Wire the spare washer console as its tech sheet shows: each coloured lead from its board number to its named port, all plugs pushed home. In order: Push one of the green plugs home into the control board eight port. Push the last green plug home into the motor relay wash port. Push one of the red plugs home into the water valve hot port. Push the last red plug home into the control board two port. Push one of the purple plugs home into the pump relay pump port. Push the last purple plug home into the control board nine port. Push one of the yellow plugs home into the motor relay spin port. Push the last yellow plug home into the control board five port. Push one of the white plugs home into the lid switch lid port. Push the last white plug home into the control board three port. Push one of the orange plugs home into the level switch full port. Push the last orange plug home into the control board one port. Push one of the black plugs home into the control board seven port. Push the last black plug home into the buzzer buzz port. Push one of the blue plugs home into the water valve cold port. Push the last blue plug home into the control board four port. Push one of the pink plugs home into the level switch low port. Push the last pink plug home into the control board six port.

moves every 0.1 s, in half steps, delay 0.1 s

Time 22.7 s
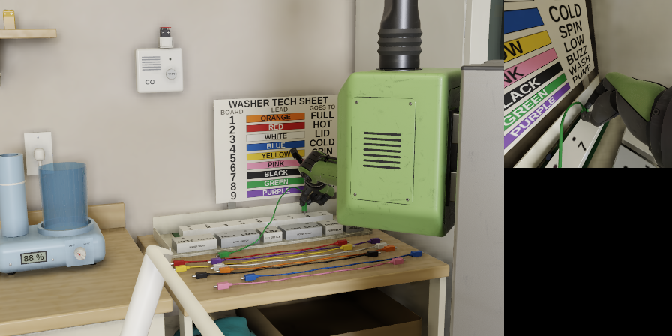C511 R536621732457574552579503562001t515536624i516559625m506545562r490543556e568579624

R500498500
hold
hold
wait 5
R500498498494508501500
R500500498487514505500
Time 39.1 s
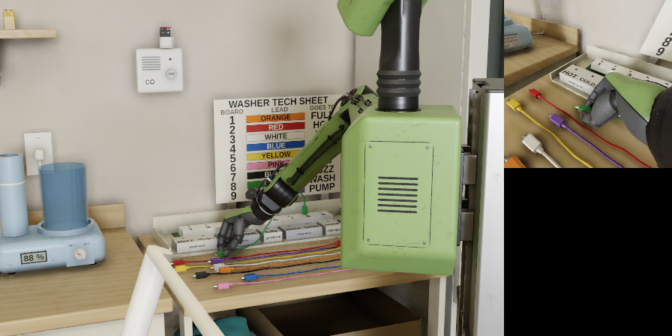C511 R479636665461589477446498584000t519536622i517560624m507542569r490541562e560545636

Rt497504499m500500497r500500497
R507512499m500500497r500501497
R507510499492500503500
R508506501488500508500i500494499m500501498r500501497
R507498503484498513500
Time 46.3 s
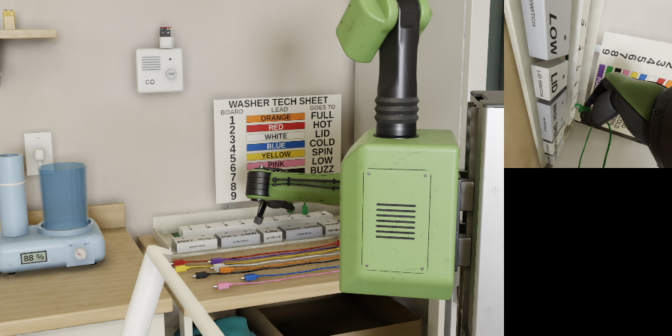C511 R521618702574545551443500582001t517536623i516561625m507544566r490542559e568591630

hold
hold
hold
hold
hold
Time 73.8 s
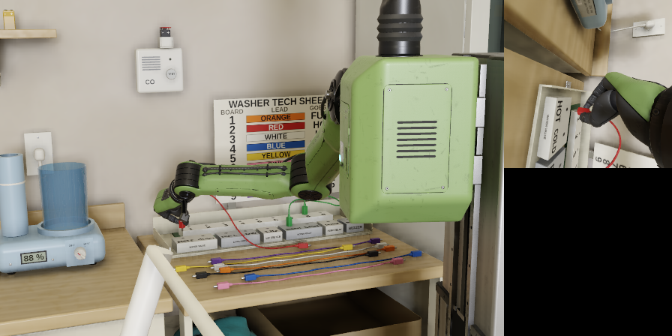C511 R450618677530567569408500540002t516533624i516557626m507545567r490542559e529578616

hold
R503508496504488501500
R503516494506478499500
R505518497506480499500
R504516499502488500500
R502516498500494500500
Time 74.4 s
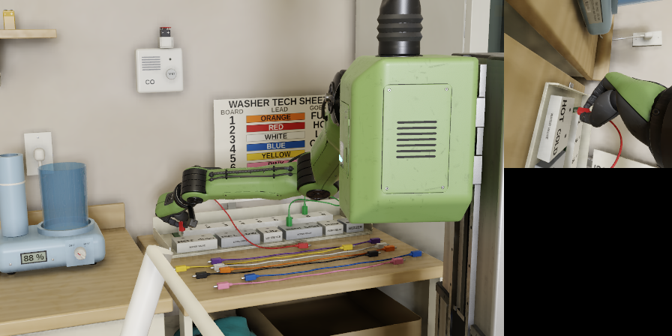C511 R450621676522564574404499529002t516533624i516557626m507545567r490542559e534578618

R500512498500496500500
R500510500500496500500
R502508500
R502506500
Rr500500501
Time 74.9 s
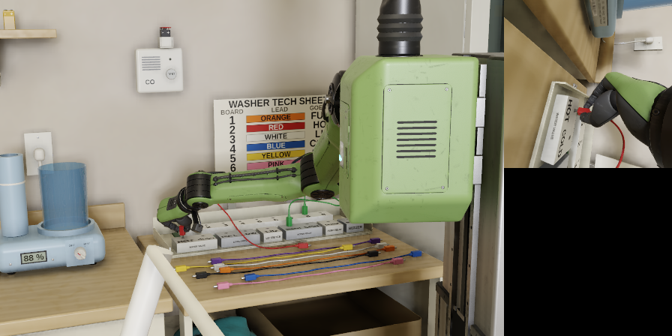C511 R450623676519564575403499525002t516533624i516557626m507545567r490542559e535578617

Rt501508498i501492497r499500500
Rt501509498i501491497m500500499r500500499
Rt502510498i502489497m500500498r500501498
Rt502511497i502488496m500500497r500501498
Rt502512496i502487495r500501498
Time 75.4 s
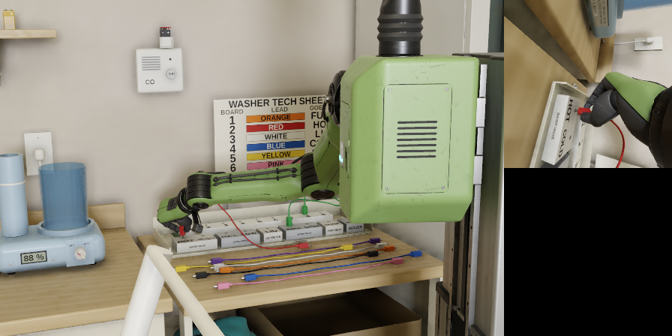C511 R450624676519564574403499525002t515534624i516557626m507545565r490542558e535578617

hold
R502504502500500500500m500500499
Ri502488496
R502506500t504520493i504480492r500500501
R502508500500498500500t505531486i506469484m500500501
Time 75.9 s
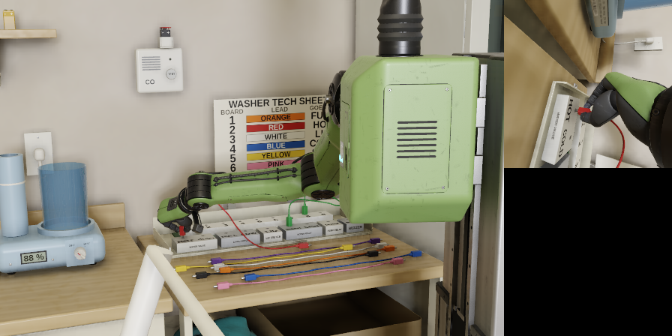C511 R450624676519564575403499525001t516534624i516557626m507545563r490543556e535578617

R502512500t505533485i506465481
R506514503500498500500i504464480m499500500r500500499
R506512503i506465480
R506512503t508532484
R504512503498500498500
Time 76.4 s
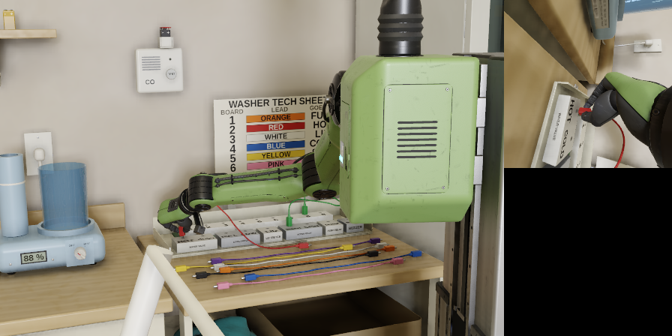C511 R450624676517564575403498523000t514536624i516557626m506545564r490543556e536578618

hold
hold
R507514505
R509518507
R511518510498500498500
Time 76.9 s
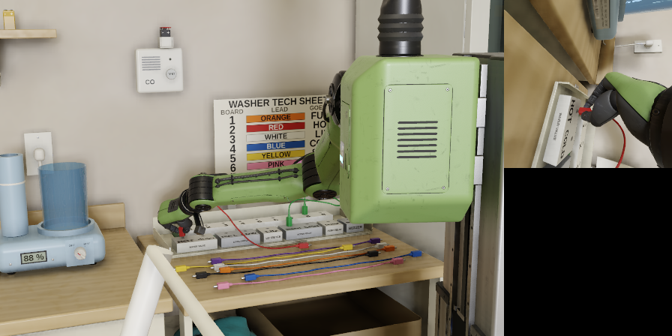C511 R450625676516564575403499522000t514536623i516557626m506545563r490543556e536578618

R513520510498498498500
R509520505
R508520499498498498500t509531485i508465481m500500499
R508518503
R509518509498502498500
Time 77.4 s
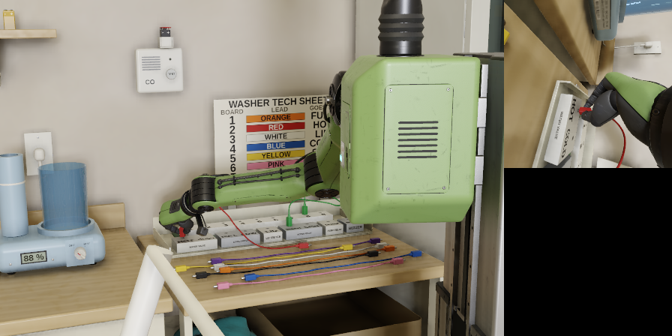C511 R451625675514564576402498520000t514537623i516558626m506545563r490543556e537577618

hold
hold
hold
hold
hold
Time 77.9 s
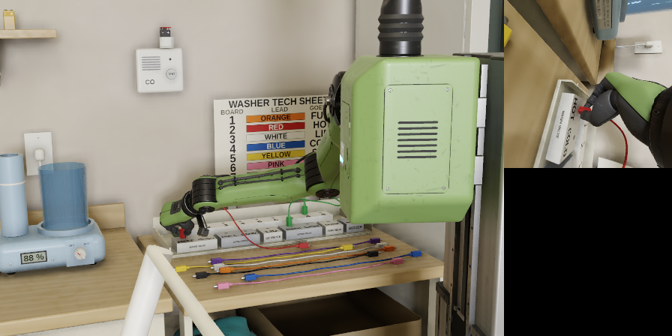C511 R451626676515564576402498521000t517536624i516557626m506545563r490543556e537578618

hold
R503508505t504522491i505474488
R499502504500500498500t501507498i501492498
R497500504t500499500i500501500
R498496502500500500500t500498500i500502500
R495484491500502500500t500497500i500503500
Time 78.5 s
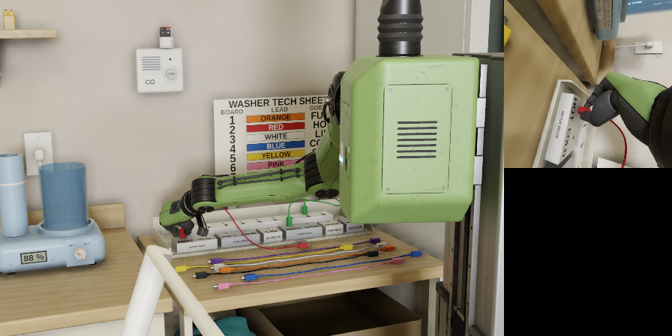C511 R451626676515564576402499521002t517534624i516559626m506545563r490543556e537578618

R493470477502502500500t500497500i499505500m500500501
R489454460t499493500i499507499m500500502r500498505
R491444450504502501500t499495500i499505499m500499507r500499505
R494430443506504501500t499497500m500499505r500499505
R501420448508508497500m500497505r500499505
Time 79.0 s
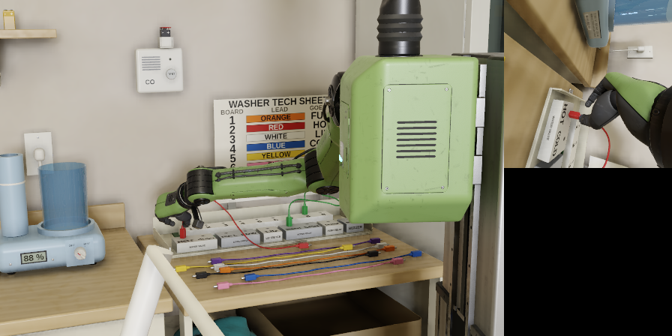C511 R449615668516562577403498522012t516528624i515566625m506544567r490542560e538574620

R521426477510518489500m500498504r500499505
R545444512511526481500i500499500r500499504
R560466535511530477500
R565482541507530477500m500501502
R570492544506532475500
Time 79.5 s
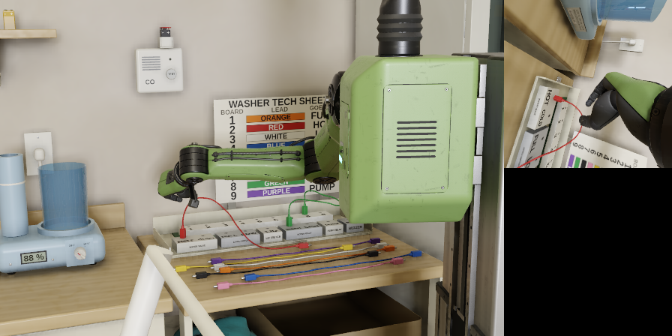C511 R459601667538552577409507540011t516527624i515566626m506541571r490540566e536570623

R573496543506532475500
R573500541504530474500m500501501
R569502538502530474500m500501501
R558500530501524480500m500501501
R543498522500518486500m500501501
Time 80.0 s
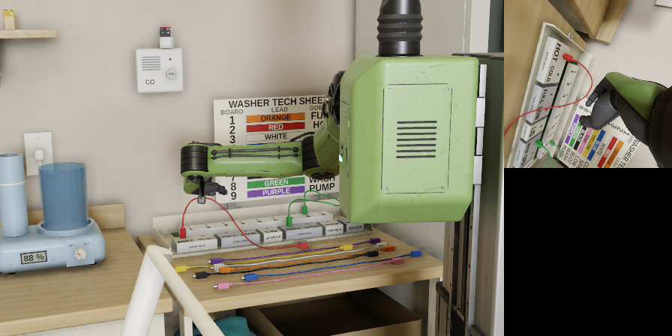C511 R478600677567538564426524563012t516527624i515566626m506543573r490540566e535568623

R525498512501510492500
hold
hold
hold
B500500495
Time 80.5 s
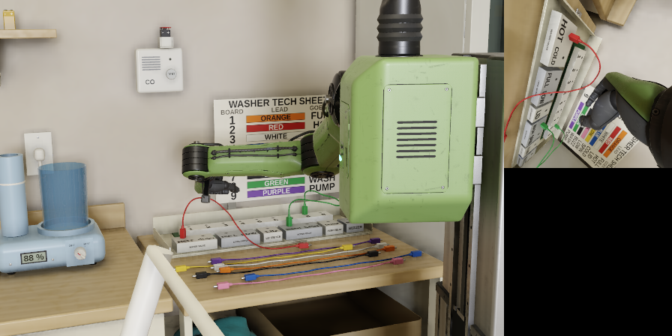C511 R482600679573534560432527568012t516527624i515566625m506543574r490540566e535568623

B500500481
R502500500 B500500462
B500500450
R506500503 B500500450
R502500500500500500500 B500500463
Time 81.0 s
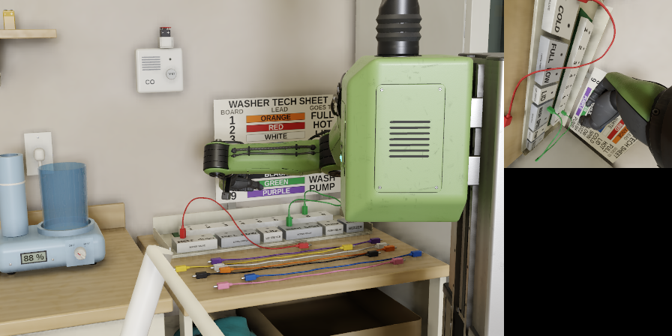C511 R505600688579534550441527576012t516527624i515566625m506543574r490540566e550568626

B500500482
R494498496
hold
hold
hold
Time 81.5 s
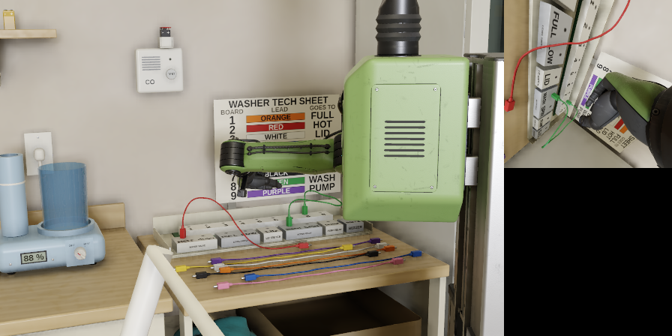C511 R510600690581534548443527577012t516527624i515566625m506543574r490540566e554568626

hold
R514498494504514506500
R528498488508526512500
R536498483512532514500
R536498483512534514500
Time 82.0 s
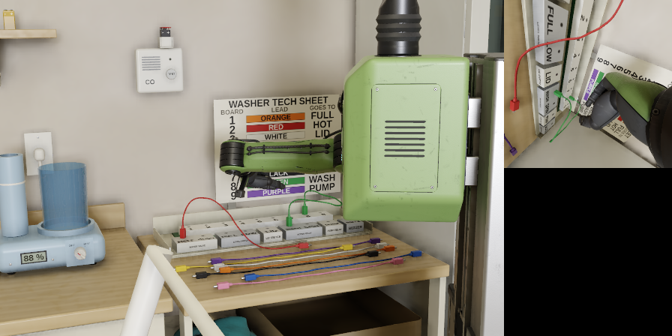C511 R514600687585537538453520586012t516527624i515566625m506543574r490540566e554567627

R536500483512534514500
R534506484512534514500
R536520481512534514500
R538536481512534514500
R536554479510534516500
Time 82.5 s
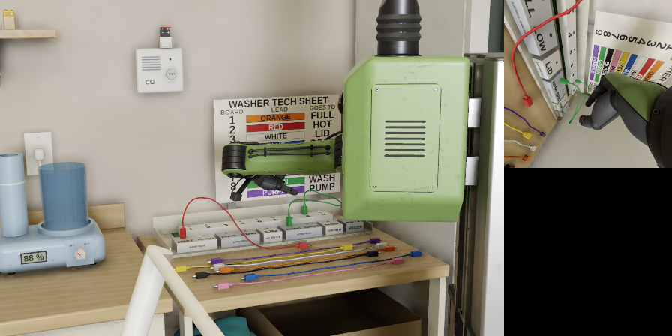C511 R524604682588545516480505598012t516527624i515566625m506543574r490540566e555569626

R532568480508532516500
R522586484504526518500
R514596490502518520500
R506584494502510518500
R502562496500504514500
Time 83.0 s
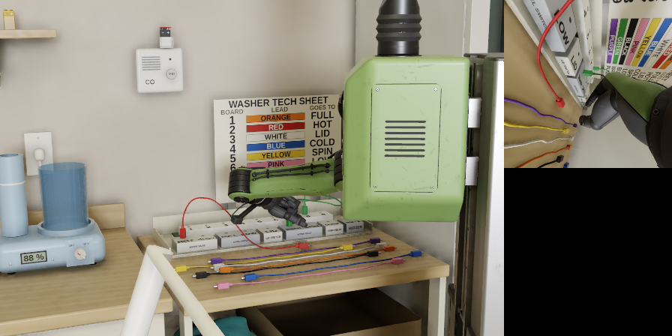C511 R529625678581559500500500600012t516527624i515566625m506543574r490540566e554578620

R500532498
hold
hold
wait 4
R498506500500486500500
R496512502500476500500
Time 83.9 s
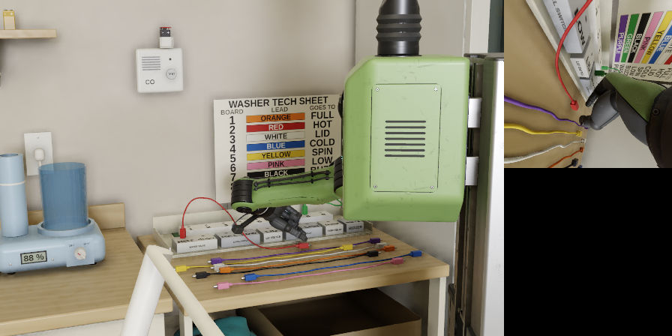C511 R529629678579561500500500600012t516527624i515566625m506543574r490540566e554580619

R496522504500480504500
R494530508500492508500
R494528506498498508500
R496518504
R498508500500500502500
